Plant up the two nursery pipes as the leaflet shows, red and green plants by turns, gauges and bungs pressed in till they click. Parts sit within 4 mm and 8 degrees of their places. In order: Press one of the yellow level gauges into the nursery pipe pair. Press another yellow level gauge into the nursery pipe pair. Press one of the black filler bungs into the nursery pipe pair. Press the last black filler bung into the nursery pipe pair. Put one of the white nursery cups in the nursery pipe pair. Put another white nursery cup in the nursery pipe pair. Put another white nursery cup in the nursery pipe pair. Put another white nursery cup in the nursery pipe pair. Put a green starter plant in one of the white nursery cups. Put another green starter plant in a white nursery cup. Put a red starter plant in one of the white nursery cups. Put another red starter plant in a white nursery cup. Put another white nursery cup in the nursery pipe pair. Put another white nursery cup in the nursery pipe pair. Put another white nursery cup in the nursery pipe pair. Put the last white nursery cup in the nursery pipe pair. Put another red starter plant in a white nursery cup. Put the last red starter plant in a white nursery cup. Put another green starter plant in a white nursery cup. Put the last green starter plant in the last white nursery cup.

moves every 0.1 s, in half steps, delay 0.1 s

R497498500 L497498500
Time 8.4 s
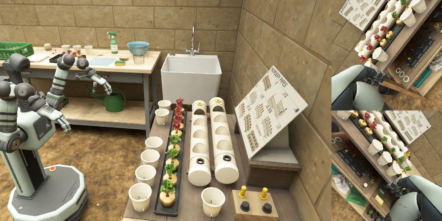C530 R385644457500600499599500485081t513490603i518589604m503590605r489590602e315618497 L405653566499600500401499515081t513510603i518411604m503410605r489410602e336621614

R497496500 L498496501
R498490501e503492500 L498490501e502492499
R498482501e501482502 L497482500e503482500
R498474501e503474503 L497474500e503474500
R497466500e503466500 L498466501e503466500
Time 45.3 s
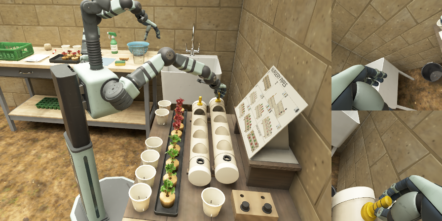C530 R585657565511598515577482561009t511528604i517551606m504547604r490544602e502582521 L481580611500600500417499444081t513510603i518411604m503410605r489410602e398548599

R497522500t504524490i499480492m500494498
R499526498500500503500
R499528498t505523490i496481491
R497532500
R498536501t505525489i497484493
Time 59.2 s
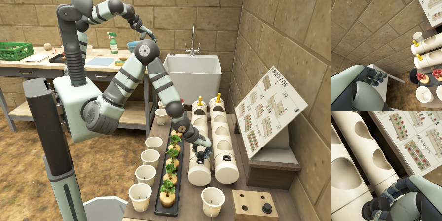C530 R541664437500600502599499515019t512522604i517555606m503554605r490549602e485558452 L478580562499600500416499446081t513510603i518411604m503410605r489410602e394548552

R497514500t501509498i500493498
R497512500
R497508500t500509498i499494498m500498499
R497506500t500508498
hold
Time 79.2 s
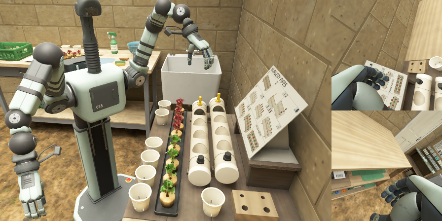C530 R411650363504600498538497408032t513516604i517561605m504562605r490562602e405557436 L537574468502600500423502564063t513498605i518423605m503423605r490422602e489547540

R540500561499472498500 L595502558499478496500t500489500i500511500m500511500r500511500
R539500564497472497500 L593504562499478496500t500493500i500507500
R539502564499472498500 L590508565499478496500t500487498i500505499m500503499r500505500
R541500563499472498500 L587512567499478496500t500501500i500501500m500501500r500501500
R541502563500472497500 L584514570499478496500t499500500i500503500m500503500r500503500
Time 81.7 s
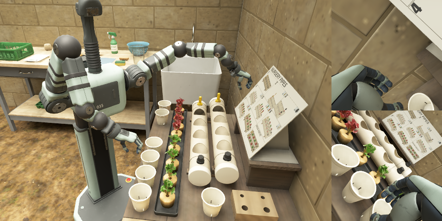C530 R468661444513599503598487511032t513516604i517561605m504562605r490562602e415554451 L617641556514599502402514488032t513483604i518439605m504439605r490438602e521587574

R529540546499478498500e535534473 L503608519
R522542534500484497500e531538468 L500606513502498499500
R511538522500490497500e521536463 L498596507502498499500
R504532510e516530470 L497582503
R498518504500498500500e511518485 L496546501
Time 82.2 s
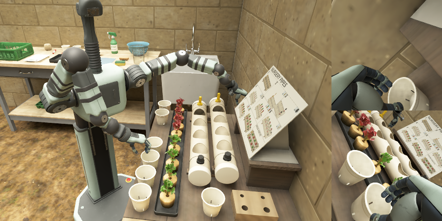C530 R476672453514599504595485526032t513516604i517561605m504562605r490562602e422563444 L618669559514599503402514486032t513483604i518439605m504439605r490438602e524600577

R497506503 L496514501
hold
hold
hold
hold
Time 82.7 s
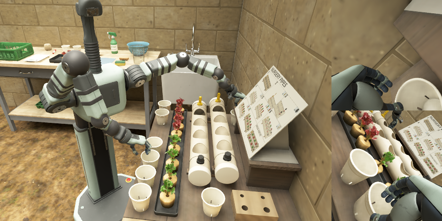C530 R475673454514599504595485527032t513516604i517561605m504562605r490562602e423565442 L618673560514599502402515486032t513483604i518439605m504439605r490438602e525603576

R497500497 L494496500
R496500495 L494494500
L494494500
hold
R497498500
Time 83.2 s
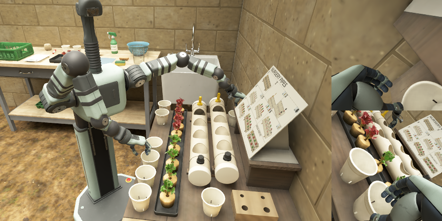C530 R475673453514599504595485527032t513516604i517561605m504562605r490562602e423565441 L618673559514599502402515486032t513483604i518439605m504439605r490438602e525603576

hold
R497496500 L496494501
R497488500 L496484501
R497482500 L494478502
L494484502
R496496501
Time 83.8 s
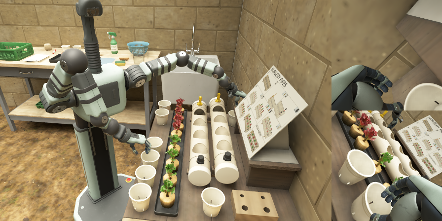C530 R475671453514599504595485527032t513516604i517561605m504562605r490562602e422563442 L618670559514599502402515486032t513483604i518439605m504439605r490438602e524602577

hold
hold
B499501499
B492507494
B482517487
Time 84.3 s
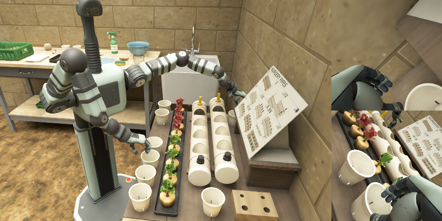C530 R475671453514599504595485526032t513516604i517561605m504562605r490562602e422563442 L618670559514599503402514486032t513483604i518439605m504439605r490438602e524602577

R498496507 B471527480
B464534476
B459539473
B458541471
L497496497500500500500 B460538472
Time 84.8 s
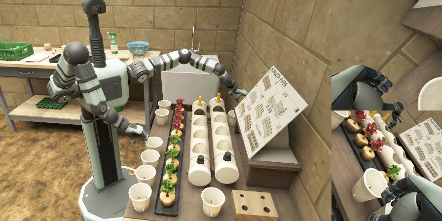C530 R471671473514599502597485519032t513516604i517561605m504562605r490562602e417563464 L622670566514599501401514494032t513483604i518439605m504439605r490438602e529602590

B466532476
B475523483
B485513490
L495496494
hold
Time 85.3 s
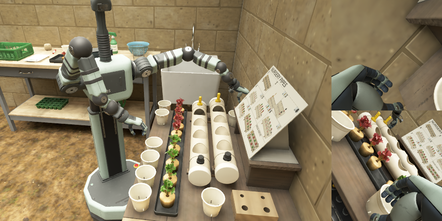C530 R468671487515599501598485512032t513516604i517561605m504562605r490562602e414563484 L625670571514599500401514501032t513483604i518439605m504439605r490438602e536601602

hold
hold
hold
hold
hold
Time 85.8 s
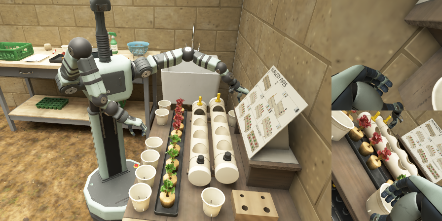C530 R468671487514599501598485512032t513516604i517561605m504562605r490562602e414563484 L625670570514599500401514501032t513483604i518439605m504439605r490438602e535602602

hold
hold
hold
R499494496500502500500 L489490502500514500500
R502490487500506500500 L480484499500528500500
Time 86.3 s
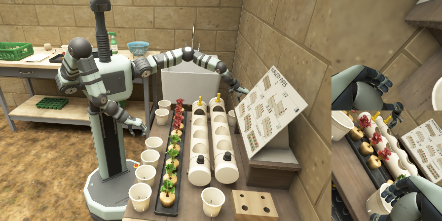C530 R468671486514599502598485512032t513516604i517561605m504562605r490562602e414563484 L625670570514599500401514502032t513483604i518439605m504439605r490438602e535602602

R504490480500508500500 L477486491499536498500e488504535
R505494475500510500500 L477490488500536497500e488458505
R507496468499512498500 L477494491502536499500e489440491
R507498465499512498500 L474496494501536502500e491454489
R508498467500512500500 L475498493501536502500e493472492
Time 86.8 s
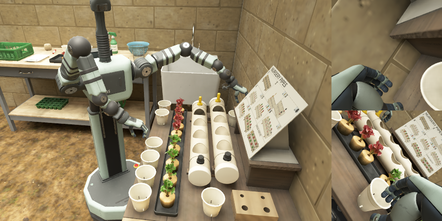C530 R470669480515599500599485503032t513516604i517561605m504562605r490562602e413562485 L620668567514599496407515533032t513483604i518439605m504439605r490438602e532596607

R509498468500514500500 L476498494500536500500e496484495
R508498467499514498500 L478496496500536500500e497490497
R508500467499512498500 L478496493500534500500e500496497
R507500465500512500500 L478498490500536500500e503498492
R507500465500514500500 L477500491500536500500e506502489
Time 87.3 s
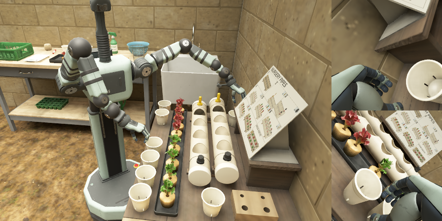C530 R473669471515599498599485492032t513516604i517561605m504562605r490562602e413563484 L615668565512599492422514561032t513483604i518439605m504439605r490438602e530591606

R508502467502514499500 L478500493500536500500e506506489
R508502469499512498500 L478498493499536498500e508510491
R508502472499510498500 L477500491500534500500e512514490
R506504474499510498500 L477504491500534500500e512518487
R503506476500510500500 L478506490500536500500e515526487
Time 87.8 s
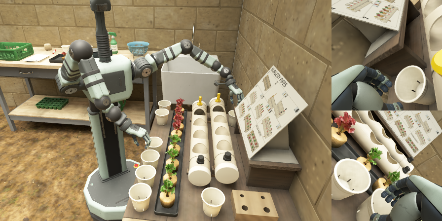C530 R476670462515599497597485481032t513516604i517561605m504562605r490562602e415565482 L609668563508599489447514583032t513483604i518439605m504439605r490438602e532591603

R504506480500508500500 L478508490500536500500e515532493
R504508486500506500500 L479516491500532500500e513536497
R501510492 L482524494498528501500
R499506496 L487516498500516500500
hold
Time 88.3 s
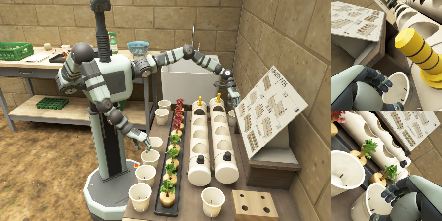C530 R477673458515599496596485475032t513516604i517561605m504562605r490562602e416567481 L605673560504599486473514595032t513483604i518439605m504439605r490438602e535599602

hold
hold
hold
hold
L495498504
R497498503
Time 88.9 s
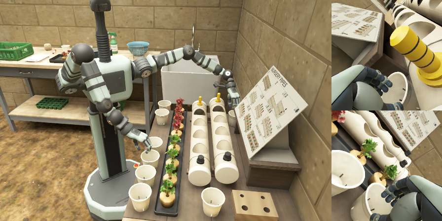C530 R477672457515599496596485475032t513516604i517561605m504562605r490562602e416568481 L605673560504599487473514595032t513483604i518439605m504439605r490438602e535599602

hold
L496498501
hold
hold
R496516498500502500500t500503500i500497500m500497500r500497500 L496512501t500496500i500503500m500504500r500504500
R492532497t500505500i500495500m500496500r500496500 L497528503t500495500i500505500m500505500r500505500
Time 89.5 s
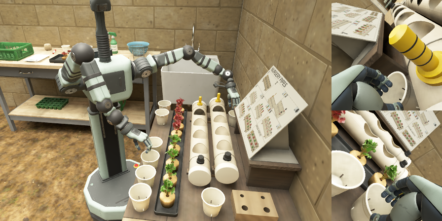C530 R477672458515599496596485475032t513516604i517561605m504562605r490562602e416568481 L605673561504599487473514595032t513483604i518439605m504439605r490438602e535599602

R492538497i500495500m500496500r500496500 L497536503t500495500i500505500m500506500r500505500
R496534498500500497500t500504500i500495500m500496500r500496500 L498532501t500496500i500505500m500506500r500505500
R497526500t500504500i500495500m500496500r500496500 L496524501t500496500i500505500m500506500r500505500
R496518501i500495500m500496500r500496500 L496514501i500505500m500506500r500505500
Rt500504500i500495500m500496500r500496500 L496504501t500496500i500505500m500506500r500505500
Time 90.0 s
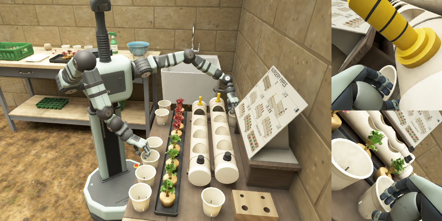C530 R476681457515599496595484475020t513522604i517554605m504556605r490556602e419574476 L605682561504599487473514595018t513476604i518446605m504447606r490445602e536606602

R498502501i500495500m500496500r500496500 Lt500496500i500505500m500506500r500505500
Rt500504500i500495500m500496500r500496500 Lt500496500i500505500m500506500r500505500
Rt500504500i500494500m500496500r500496500 Lt500496500i500506500m500506500r500505500
Rt500504500i500494500m500496500r500496500 Lt500496500i500506500r500505500
Rt500504500i500495499m500496500r500496500 Lt500495500i500505499r500505500
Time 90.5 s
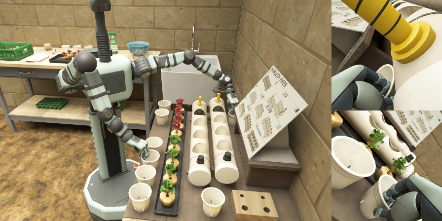C530 R476682457515599496595484474008t513527604i517547606m504550605r490550602e419575476 L605683561504599487473514595004t513471604i518453606m504456606r490453602e536606601

Rt500504500i500496499m500496500r500496500 Lt500499500i500503499r500505500
Rt500499500i500498499m500496500r500495500 Lt500494498i500504498m500502498r500507500
Ri500499500m500496500r500497500 Lt501489496i499506498m500503498r500502499
Rt500506498i500496499m500500499r500499500 Lt501486494i499507497m500504498r500502499
Rt500513496i500494498m500500499r500499499 Lt500487495i499508497r500502499
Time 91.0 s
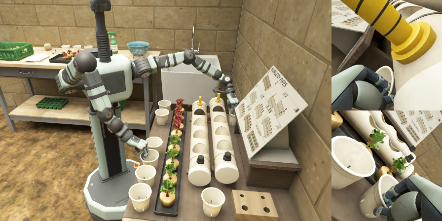C530 R476682457515599496595484474003t513528605i518544606m504544605r490545602e419575476 L605683561504599487473514595000t514470605i518456605m504459605r489459603e536606601

Rt501516495i499492497m500500499r500498499 Li500509497r501502499
Rt500514496 L493496501r501502499
hold
Rt500512496i499491496 L494496500i499508497
Rr501497499
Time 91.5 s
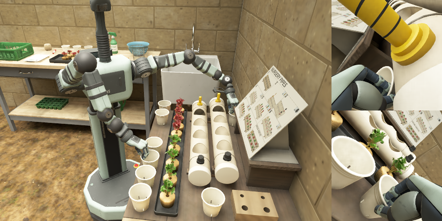C530 R476682457515599496595484475000t513531604i517544606m504543604r489545602e419575476 L605683561504599487473514595000t514469604i518457606m503460605r490459603e536606602

hold
hold
R496470501 L496468501
R496442501 L496438501
R496422501 L493406501
R496416501 L491394502
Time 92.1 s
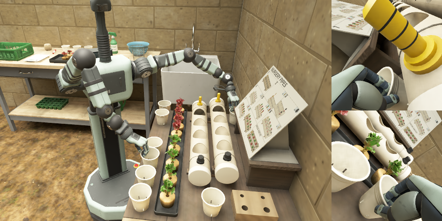C530 R476677457516599496595484475000t513531604i517544606m504543604r490545602e417571478 L605677561504599487473514595000t514469604i518457606m503460605r490459603e536602602

R494414500 L494386502
R497414500 L496388501e488452492
R498416501 L496390501e490460485
R498420501 L496394501t498487496e492470488
R497432500500502503500 L496408501
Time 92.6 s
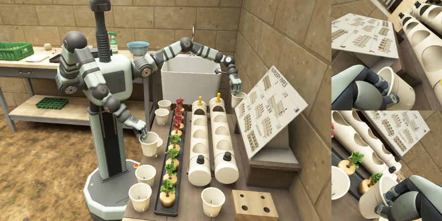C530 R476654457516599496595484475000t513531604i517544606m504543604r490545602e408557489 L605648561505599487473514595000t514469604i518457606m503460605r490459603e531586600

R497446500 L496426501
R497470500500500500500 L496458501
L497484500
L496498498
hold
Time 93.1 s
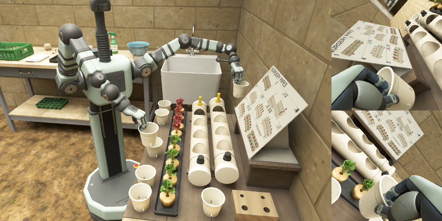C530 R476642457515599496595485474000t513531604i517544606m504543604r490545602e403552494 L605633561504599487473514595000t513469605i518457606m503460605r490459603e529582600

hold
Rt499511496
hold
R496498501
hold
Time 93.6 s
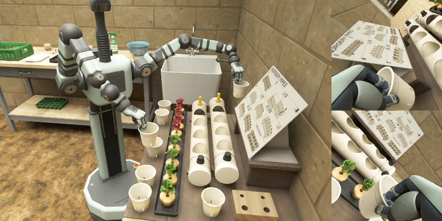C530 R476643457515599496595484474000t513531604i517544606m504543604r490545602e403552494 L605633561504599487473514595000t513469605i518457606m503460605r490459603e529582600

hold
B500500501
B501497506
B503493517
B506488530
B508483542
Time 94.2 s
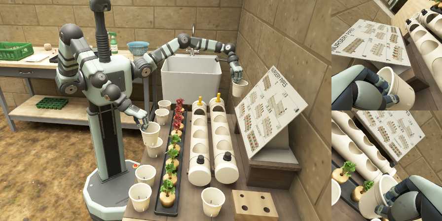C530 R479642458515599497596485477000t513531604i517544606m504543604r490545602e403552493 L604633566505599487470514594000t513469605i518457606m503460605r490459603e527582601

B511478553
B513474562
B514472569
B515470574
B516469578
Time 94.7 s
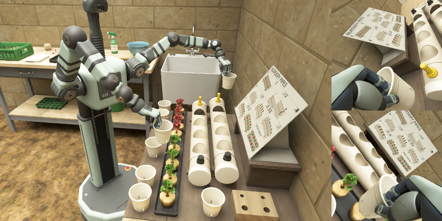C530 R493643462516599500599484499000t513531604i517544606m504543604r490545602e412552481 L592633594508599488450514586000t513469605i518457606m503460605r490459603e511582612

B516468579
B516469578
B516470574
B515472569
B512474562
